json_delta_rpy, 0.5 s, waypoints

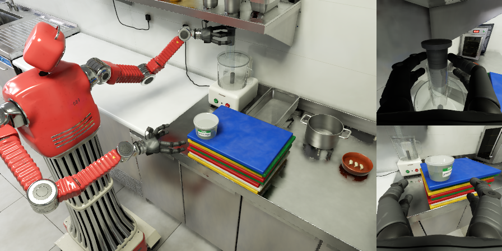R 478 252 214, 32 93 -18, 94 -33 1, 122, tips 19 -70 146, 18 69 147, -18 69 147, -18 -69 147. L 367 857 441, 86 50 -1, 50 -86 -6, 37, tips 18 22 146, 18 -31 150, -18 -39 146, -18 39 146. Camera 1183 -477 1117, -50 59 -64, 78 62 -4

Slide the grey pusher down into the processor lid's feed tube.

{"right": {"position": {"x": -0.2, "y": -0.2, "z": 0.2}, "thumb": {"thumb_x": -0.4, "thumb_y": 0.6, "thumb_z": 0.0}, "index": {"index_x": 0.0, "index_y": 0.6, "index_z": 0.2}, "middle": {"middle_x": 0.0, "middle_y": -0.6, "middle_z": -0.2}, "ring": {"ring_x": 0.0, "ring_y": 0.4, "ring_z": -0.8}}, "left": {"position": {"x": 0.3, "y": 0.2, "z": -7.0}, "rotation": {"roll": 0.2, "pitch": -0.8, "yaw": -0.2}, "grip": 0.18, "thumb": {"thumb_x": 0.0, "thumb_y": -3.1, "thumb_z": -0.8}, "index": {"index_x": 0.0, "index_y": 5.1, "index_z": -1.1}, "middle": {"middle_x": 0.0, "middle_y": -0.3, "middle_z": 0.0}, "ring": {"ring_x": 0.0, "ring_y": 0.3, "ring_z": 0.0}}}
